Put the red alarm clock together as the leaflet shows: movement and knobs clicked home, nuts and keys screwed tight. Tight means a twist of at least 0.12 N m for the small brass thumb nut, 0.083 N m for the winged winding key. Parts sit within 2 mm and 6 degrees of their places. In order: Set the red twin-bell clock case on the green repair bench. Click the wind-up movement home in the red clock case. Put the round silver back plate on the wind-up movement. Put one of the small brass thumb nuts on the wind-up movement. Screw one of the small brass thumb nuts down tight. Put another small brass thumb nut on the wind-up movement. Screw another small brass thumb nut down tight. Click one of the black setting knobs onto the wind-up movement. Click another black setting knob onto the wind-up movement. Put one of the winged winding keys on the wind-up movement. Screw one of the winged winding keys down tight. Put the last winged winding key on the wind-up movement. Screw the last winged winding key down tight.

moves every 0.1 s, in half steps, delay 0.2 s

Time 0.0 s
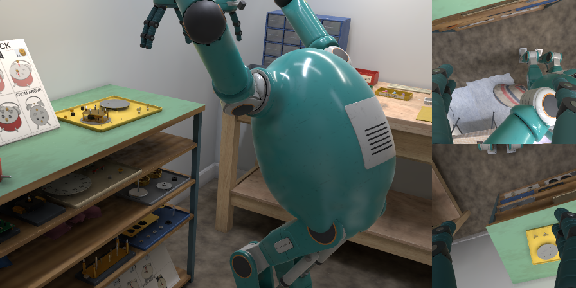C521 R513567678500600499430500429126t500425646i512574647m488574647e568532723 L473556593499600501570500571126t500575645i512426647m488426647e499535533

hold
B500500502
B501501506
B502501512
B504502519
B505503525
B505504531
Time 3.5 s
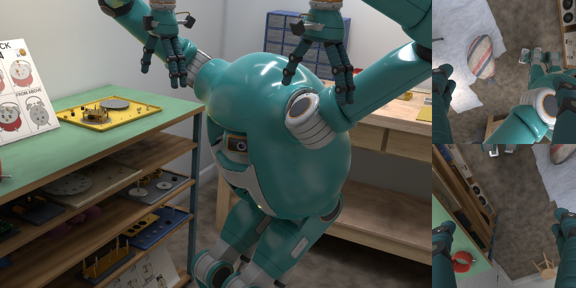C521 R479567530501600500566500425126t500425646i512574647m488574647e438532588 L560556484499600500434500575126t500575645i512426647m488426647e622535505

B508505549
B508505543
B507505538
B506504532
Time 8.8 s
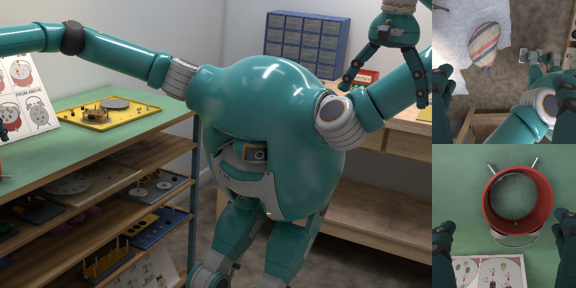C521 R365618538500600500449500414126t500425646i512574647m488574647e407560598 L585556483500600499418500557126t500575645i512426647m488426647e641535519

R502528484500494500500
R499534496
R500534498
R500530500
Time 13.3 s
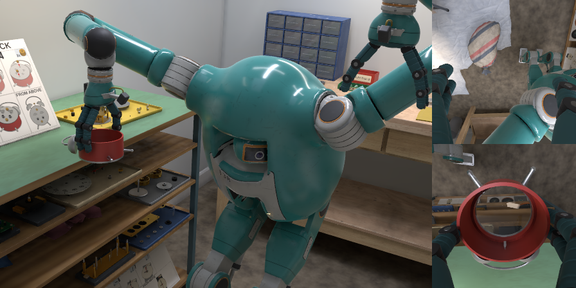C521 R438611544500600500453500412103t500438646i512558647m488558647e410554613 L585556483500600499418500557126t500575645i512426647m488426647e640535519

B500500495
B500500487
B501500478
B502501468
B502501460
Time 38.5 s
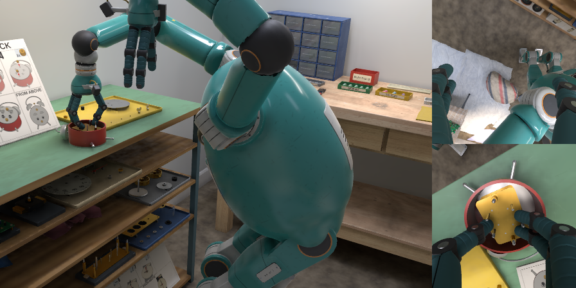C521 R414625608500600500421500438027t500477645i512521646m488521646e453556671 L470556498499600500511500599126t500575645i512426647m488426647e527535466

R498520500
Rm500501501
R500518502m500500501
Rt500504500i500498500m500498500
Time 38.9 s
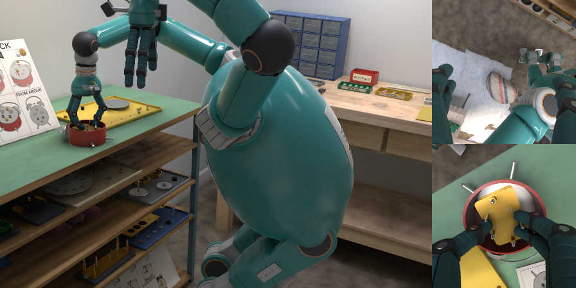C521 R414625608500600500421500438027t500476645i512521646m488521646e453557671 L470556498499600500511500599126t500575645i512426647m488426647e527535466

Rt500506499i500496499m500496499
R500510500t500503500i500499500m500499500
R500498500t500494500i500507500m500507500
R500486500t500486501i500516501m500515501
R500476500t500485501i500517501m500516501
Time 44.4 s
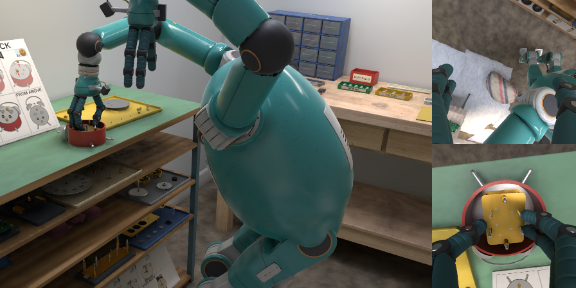C521 R414626608496600493447492416046t500468645i512530646m488531647e454560676 L470556498499600500511500599126t500575645i512426647m488426647e527535466

Rm500498500
Rt500503500i500499501m500497500
Rt500505499i500498500m500496499
Rt500502500i500499500m500498500
Rt500499500i500501500m500501500
Rt500498500i500502500m500502500
Rt500496500i500504500m500504500
Rt500496500i500505500m500504500
hold
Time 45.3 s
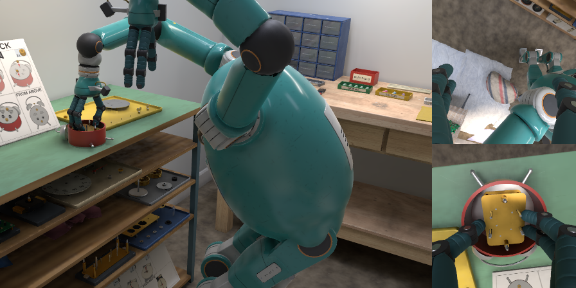C521 R414626608496600493447492416050t500465645i512530646m488534647e454560676 L470556498499600500511500599126t500575645i512426647m488426647e527535466

Ri500506501
Ri500506501
Ri500506501
Rt500499500i500502500
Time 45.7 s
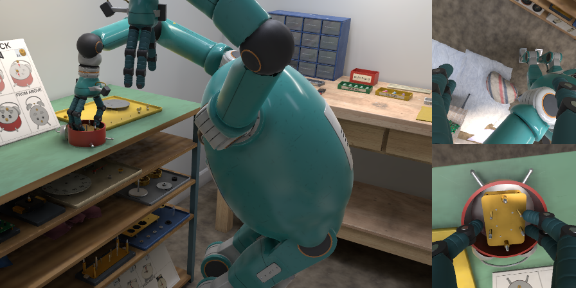C521 R414626608496600493447492416055t500463645i512535646m488536647e454560676 L469556498499600500511500599126t500575645i512426647m488426647e527535466

R500496500i500499500
R500492500
R500488500
R500484500
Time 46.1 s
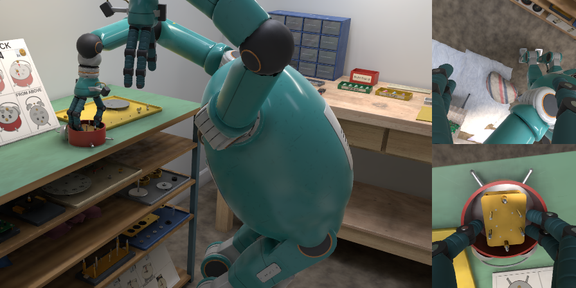C521 R414626608496600493447492415056t500463645i512536646m488536647e454560676 L469556498499600500511500599126t500575645i512426647m488426647e527535466

R500480500i500501500
R500476500
R500482500
hold
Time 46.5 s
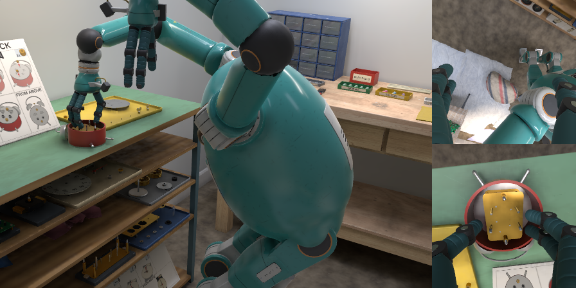C521 R414622608496600493447492416056t500462645i512536646m488536647e455558676 L469556498499600500511500599126t500575645i512426647m488426647e527535466

hold
R498498500504520499500t500502500i500499500m500498500e500486488
R498494498509540495500t500510500i500490500m500490500
R498492498509548493500t500512500i500488500m500488500
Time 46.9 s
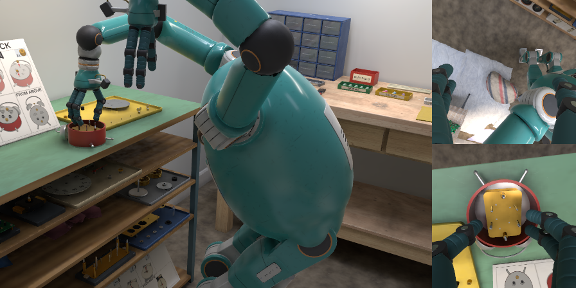C521 R414621608497600494442493419056t500463645i512536646m488536647e455557675 L469556498499600500511500599126t500575645i512426647m488426647e527535466

R498494498507544493500t500512500i500488500m500488500
R498496500504528497500t500503500i500498500m500498500
Rt500506498i500496499m500495499
Rt500501500i500499500m500499500
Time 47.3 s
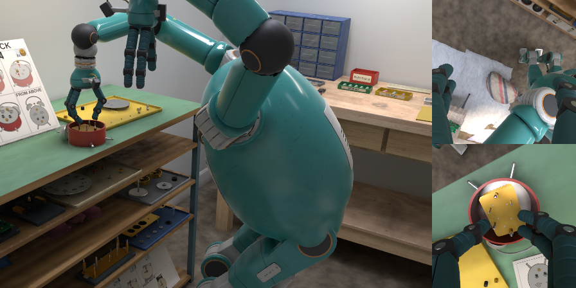C521 R414619608500600500420500440034t500474646i512525646m488525647e453555670 L469556498499600500511500599126t500575645i512426647m488426647e527535466

Rt500505499i500496499m500496499
R500502500t500500501i500498501m500499501
R500510500t500502500i500499500m500498500
R500518500t500499501i500499501m500500501
R500522500
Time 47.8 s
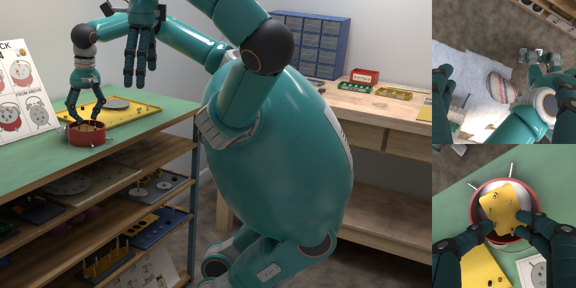C521 R414620608500600500420500439028t500478645i512523646m488522646e453555670 L469556498499600500511500599126t500575645i512426647m488426647e527535466

R500520500
R500518500
R500516500e500500500
R500518500
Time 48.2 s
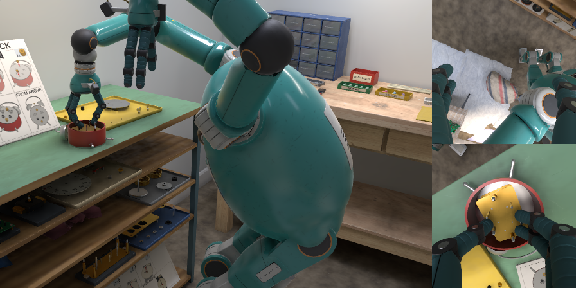C521 R414624608500600501420500439028t500477646i512522647m488522647e453557671 L469556498499600500511500599126t500575645i512426647m488426647e527535466

R500520500
hold
hold
R502508500t500496500i500505500m500505500
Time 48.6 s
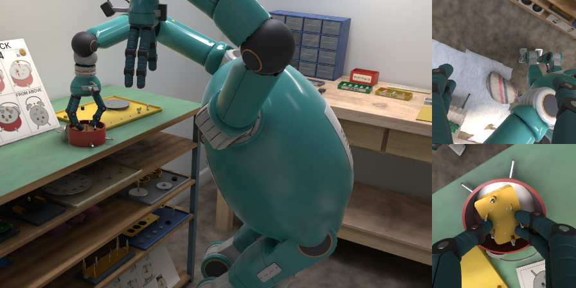C521 R414625608500600500420500439028t500476645i512521646m488522647e453557670 L470556498499600500511500599126t500575645i512426647m488426647e527535466

R502496500t500486500i500516500m500515500
R500486500t500481499i500521499m500520499
R500476500t500486500i500517500
R500472500t500495500i500506500m500506500
R500478500500496500500t500501500i500499500m500499500
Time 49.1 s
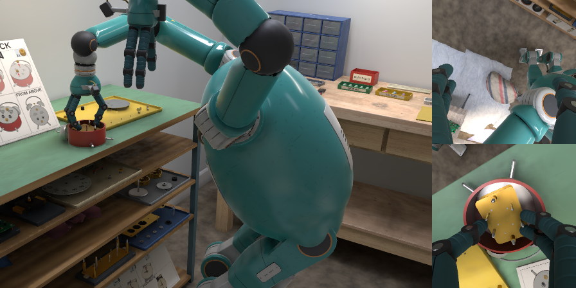C521 R414622608500600501420500439060t500461645i512539646m488538646e453556670 L469556498499600500511500599126t500575645i512426647m488426647e527535466

R502494500497478504500t500502500i500497500
R502510498493460507500i500497500
R502518498491454507500e503514521
R500518500493460505500e504510517
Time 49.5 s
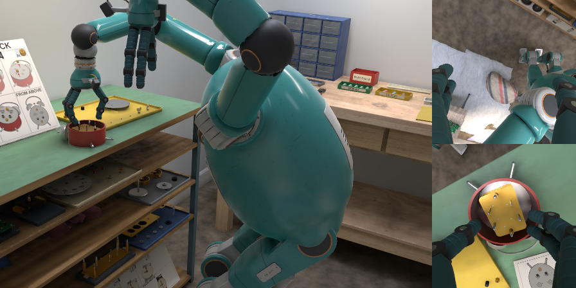C521 R414621607497600498431497428059t500461645i512538646m488538646e454556673 L469556498499600500511500599126t500575645i512426647m488426647e527535466

R500512502496476503500
hold
hold
hold
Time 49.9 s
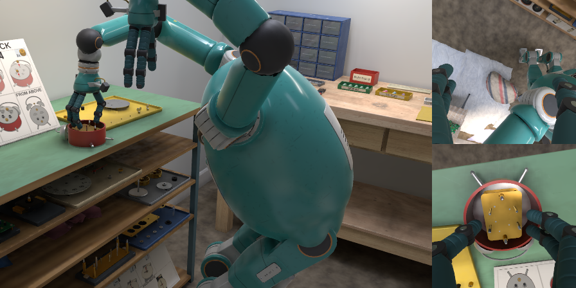C521 R414623607496600493446492416059t500462645i512537646m488538646e455558675 L469556498499600500511500599126t500575645i512426647m488426647e527535466

R498508498
R498514498500498500500
R498516498
R500514500
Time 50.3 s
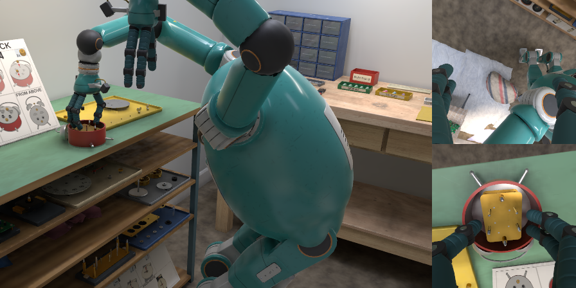C521 R414625607496600493447492416059t500462645i512537646m488538646e454558675 L469556498499600500511500599126t500575645i512426647m488426647e527535466

R500510500
R500506500
R500504500
hold
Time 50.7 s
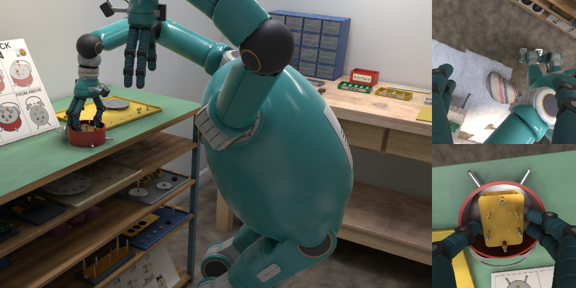C521 R414627607496600493447492416058t500462645i512537646m488537646e454559675 L470556498499600500511500599126t500575645i512426647m488426647e527535466

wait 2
Rt500505500i500495500m500495500
hold
Rt500505500i500495500
Rt500502500i500499500m500499500
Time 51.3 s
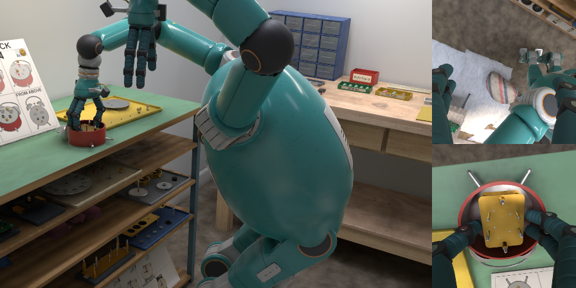C521 R414627607496600493447492416052t500464645i512533647m488534646e454560675 L469556498499600500511500599126t500575645i512426647m488426647e527535466

Rt500506499i500497500m500498500
Rt500510498i500494499m500495499
Ri500493499m500494499
Rt500511498i500492499m500492499
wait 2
R500504498m500494499
R500506498
R500504500502500498500
R500500500
R500496500
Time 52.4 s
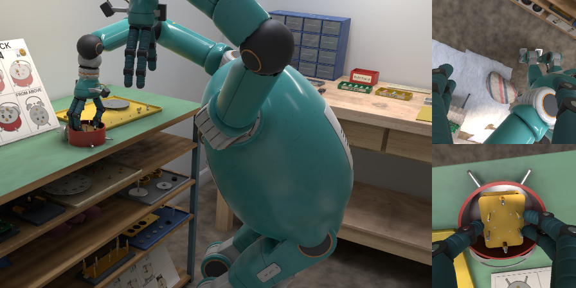C521 R414627607496600493447492416050t500465645i512532646m488532646e454560675 L470556498499600500511500599126t500575645i512426647m488426647e527535466

R500494500
hold
Rt500504500i500498500m500499500
Rt500502500i500499500m500498500
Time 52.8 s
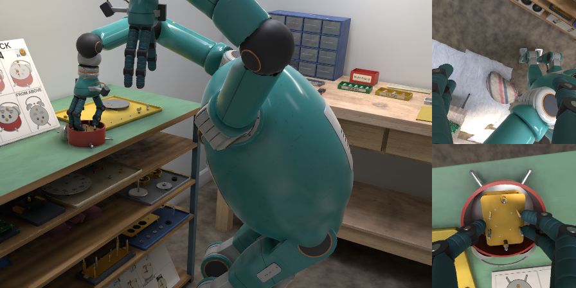C521 R414626607496600494447493416044t500469645i512529646m488531646e454559675 L470556498499600500511500599126t500575645i512426647m488426647e527535466

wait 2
R500498500
R500494500
R498500500t500504500i500497500m500495500
R500508500m500496500
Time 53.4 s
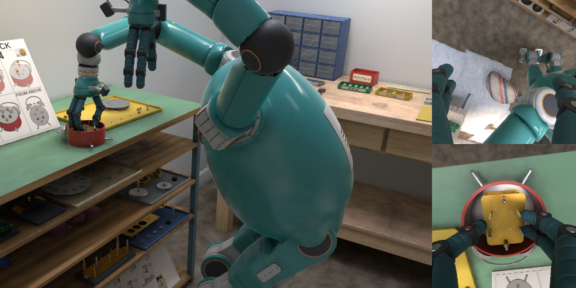C521 R414625607496600494447493416044t500469645i512529646m488531646e454559675 L469556498499600500511500599126t500575645i512426647m488426647e527535466

R500510500m500497500
Rt500502500i500499500
Rt500501500m500498500
hold
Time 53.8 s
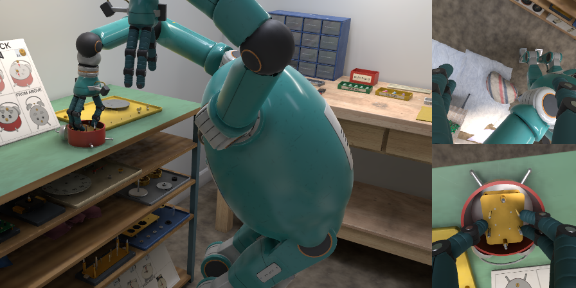C521 R414625607496600494447493416043t500469645i512528646m488531647e454559675 L470556498499600500511500599126t500575645i512426647m488426647e527535466

Ri500500501
Rt500499501i500502501m500501500
Rt500495501i500506501m500504500
Rt500493501i500508500m500506500
Rt500493500i500509500
Rt500494500i500510501
Rt500498500i500511501
Ri500507501
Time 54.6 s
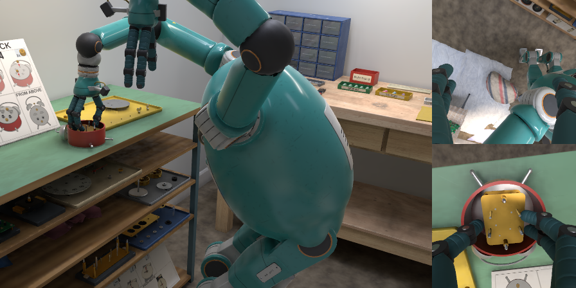C521 R414626607496600494447492416054t500463645i512532646m488535647e454559675 L470556498499600500511500599126t500575645i512426647m488426647e527535466

Ri500501500
Ri500498500
hold
R500496500
R500492500
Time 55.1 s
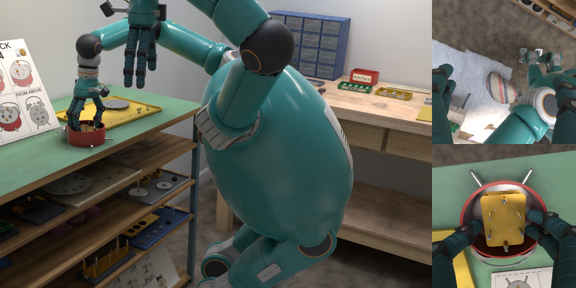C521 R414626607496600494447493416057t500462646i512537647m488536647e453560675 L469556498499600500511500599126t500575645i512426647m488426647e527535466

R500486500
R500482500
R500478500
R500478500
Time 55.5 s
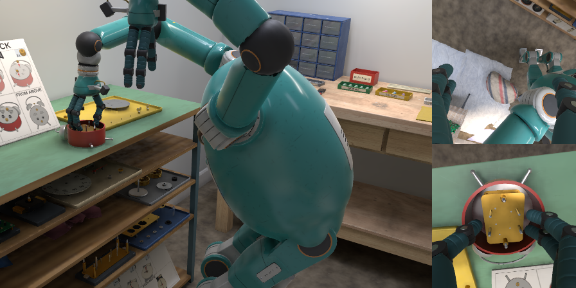C521 R414624607496600494447493416057t500462646i512537647m488536647e454559675 L469556498499600500511500599126t500575645i512426647m488426647e527535466

R500486500
R500494498
hold
R500500500
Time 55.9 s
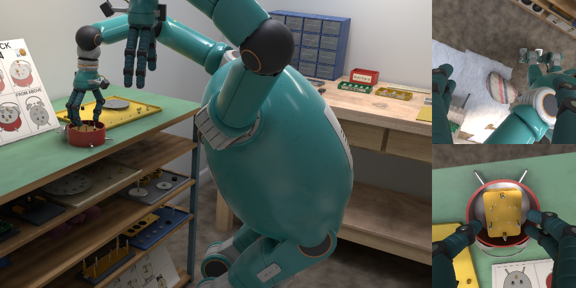C521 R414621607496600494447493416057t500462646i512537647m488536647e454557675 L469556498499600500511500599126t500575645i512426647m488426647e527535466

R500500500500502500500t500504500i500496500m500496500
R500498500502520498500t500512500i500488500m500488500e501488492
R498496500505538495500t500512500i500488500m500488500
R498494500507546493500t500511500i500488500m500489500
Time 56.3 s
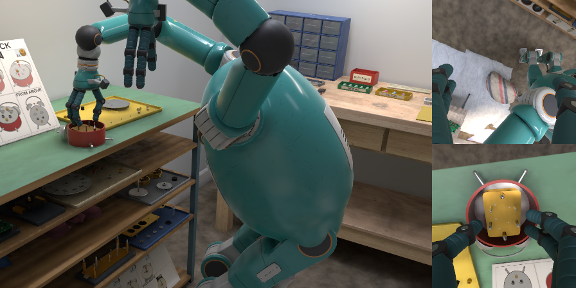C521 R414621607496600495442494419050t500466646i512534647m488533647e454556674 L469556498499600500511500599126t500575645i512426647m488426647e527535466

R498494500507544493500t500504499i500497499m500497499
R500496500504528497500t500503500i500497500m500497500
Rt500503499i500498499m500498499
R500500500500502500500t500507498i500495499m500495499
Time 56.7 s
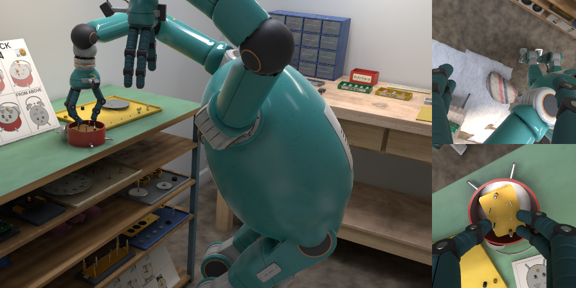C521 R414619607500600500421500439031t500475645i512524646m488523646e453555670 L469556498499600500511500599126t500575645i512426647m488426647e527535466

Rt500501500i500499500m500499500
R500502500i500500501
R500510500
R500518500
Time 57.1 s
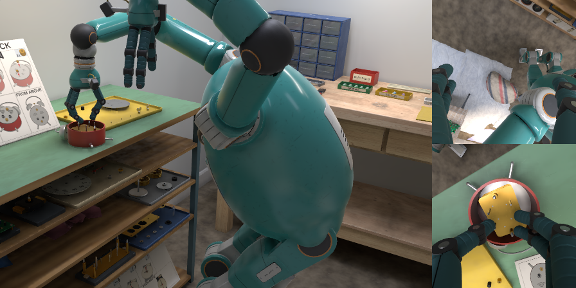C521 R414619607500600500420500440026t500478645i512522646m488521646e453555670 L469556498499600500511500599126t500575645i512426647m488426647e527535466

R500522500
R500520500
R500518500
R500516500
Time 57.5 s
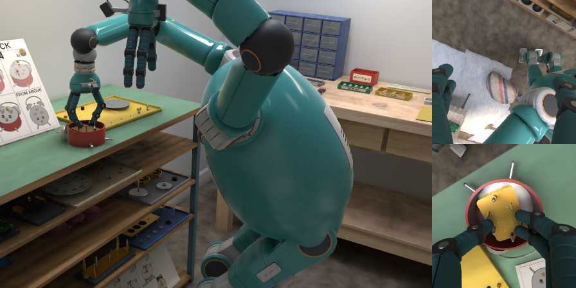C521 R414624607500600500420500440027t500477645i512522647m488521646e453557670 L469556498499600500511500599126t500575645i512426647m488426647e527535466

R500518500e498502498
R500522500
hold
R500522500
